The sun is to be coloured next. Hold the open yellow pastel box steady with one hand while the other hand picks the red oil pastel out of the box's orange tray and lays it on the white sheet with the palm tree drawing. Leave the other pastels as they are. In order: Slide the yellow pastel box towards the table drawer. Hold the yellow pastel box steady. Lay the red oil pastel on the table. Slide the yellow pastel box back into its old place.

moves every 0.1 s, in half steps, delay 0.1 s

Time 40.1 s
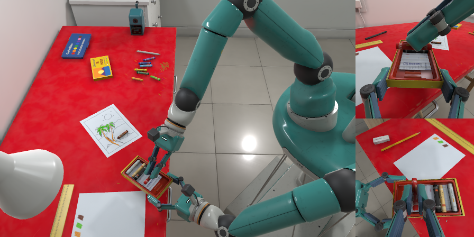C551 R483681348455568442421500562009e543585412 L489695343422518561562500579078e593644314

R466498547498510501500
R458500562500512500500
R449498575500516500500
R442498582500520500500
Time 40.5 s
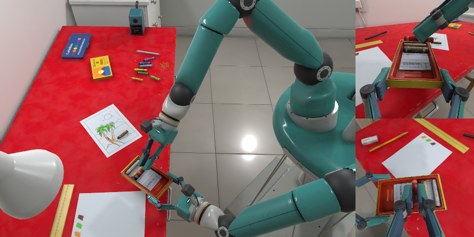C551 R475682359451568446426500568009e542586417 L489695343422518561562500579078e593644314

R437498586500520500500
R438498587500520500500
R438496587501520502500
R438496587501520502500
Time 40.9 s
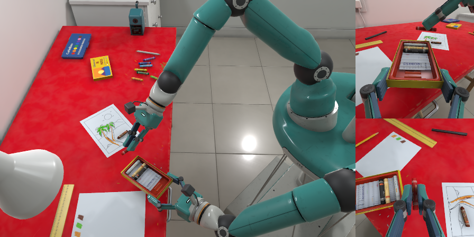C551 R462682377443568454437501578009e540589423 L489695343422518561562500579078e593644314

R438498587500520500500
R438498587500522500500
R437496589500522500500
R438498587500520500500
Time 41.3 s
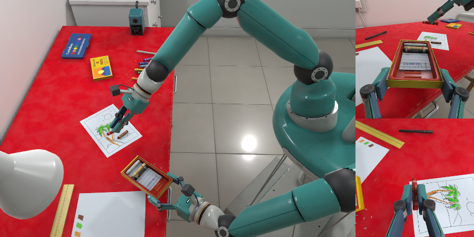C551 R448682396437568463450500586009e537595428 L489695343422518561562500579078e593644314

R440504586501520502500
R443514580501518502500
R459542557500512500500
R477572530500506500500
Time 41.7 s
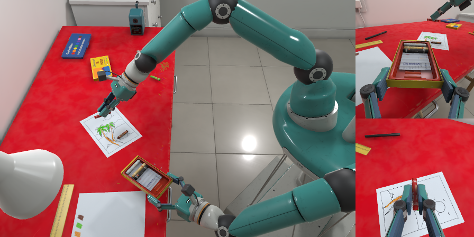C551 R436685413432568472461500592009e533604432 L489695343422518561562500579078e593644314

R491578511
R498564504
R500544500
R502528499
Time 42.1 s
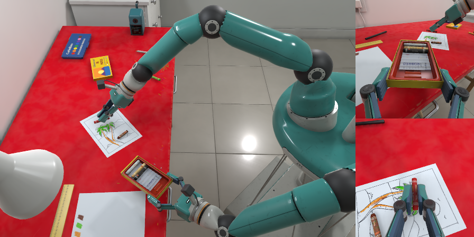C551 R434701416432568472462500593009e528615432 L489695343422518561562500579078e593644314

R500514500
R500506500
hold
hold
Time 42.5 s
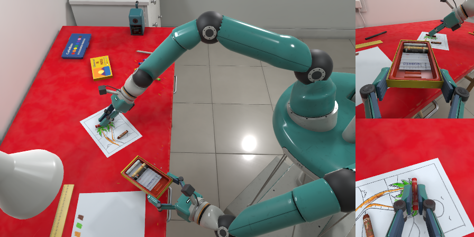C551 R434704415432568473463500593009e528617432 L489695343422518561562500579078e593644314

hold
R500496500500500500515
R502494499
R502482499
R502468496498502501500
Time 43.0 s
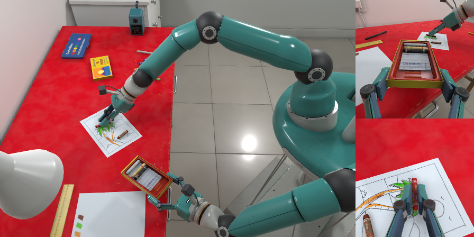C551 R434704415432568473463500593014e528616432 L489695343422518561562500579078e593645314

R512462482498510497500
R524466464498518489507
R530468448497524485500
R536474442498530482516
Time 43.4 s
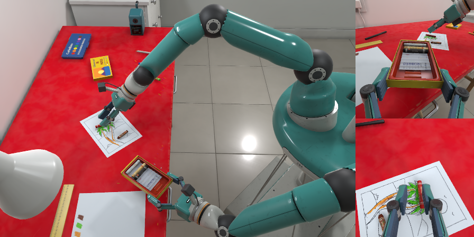C551 R437697410433571478471503596031e530607428 L489695343422518561562500579078e593645314

R539476440499532484500
R540476437498534487523
R540478434499536488500
R543480432502536489523
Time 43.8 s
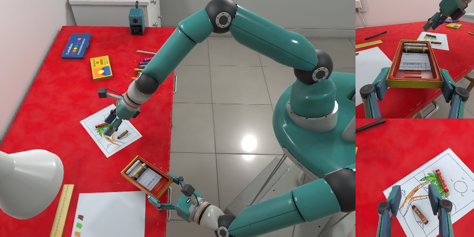C551 R444692398437577491493506600051e533600420 L489695343422517561562500579078e593645314

R543482432503534491500
R542482430503536493524
R542486430504536495500
R542486430505536497516
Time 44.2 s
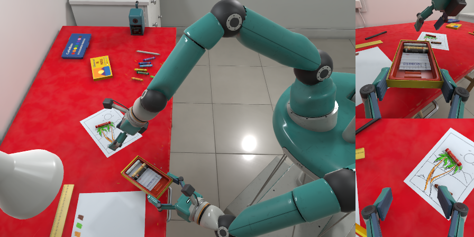C551 R453689384442581508520504598080e535596408 L489695343422518561562500579078e593645314

R542488430506536501500
R540490434507536503500
R536492439505534504500
R533494446505530504500
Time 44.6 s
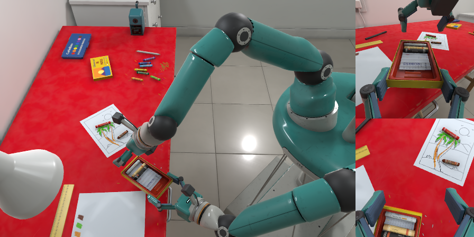C551 R462686369447580527545501589096e536598393 L489695343422518561562500579078e593644314

R527496458503522505500
R520498469502514503500
R510498483501506502500
R504496495501502502500
